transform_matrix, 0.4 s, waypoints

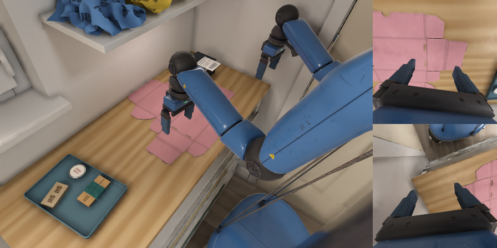R 431 -283 119, 2 -1 -100, -2 100 -1, 94. L 481 172 89, 3 3 -100, -3 100 2, 94. Base. Camera 93 560 674, 45 -51 -73, -70 -71 6
right matrix: -1.000 -0.017 0.018 0.431 -0.017 1.000 -0.006 -0.283 -0.017 -0.006 -1.000 0.119; gripper: 0.094
left matrix: -0.999 -0.026 0.027 0.481 -0.025 0.999 0.025 0.172 -0.027 0.024 -0.999 0.089; gripper: 0.094
base: 0.000 0.000 0.000

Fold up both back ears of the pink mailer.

right matrix: -0.987 -0.110 0.115 0.514 -0.118 0.991 -0.063 -0.183 -0.107 -0.075 -0.991 0.114; gripper: 0.035
left matrix: -0.976 -0.166 0.140 0.554 -0.143 0.977 0.160 0.216 -0.163 0.136 -0.977 0.037; gripper: 0.054
